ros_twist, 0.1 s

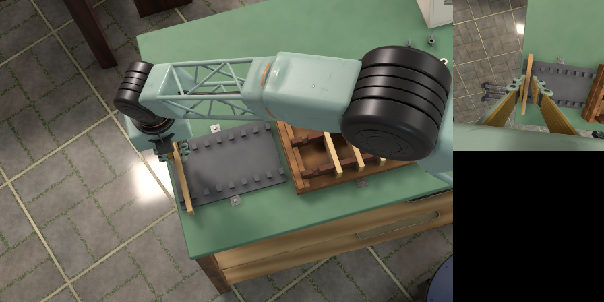R 823 -561 936, -2 0 -100, -100 1 2, 18. Camera 737 -59 2228, -2 -34 -94, -96 26 -7

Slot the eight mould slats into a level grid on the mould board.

twist: {linear: {x: 0.000, y: 0.001, z: 0.000}, angular: {x: 0.00, y: 0.00, z: 0.00}}
gripper: {position: 0.018}
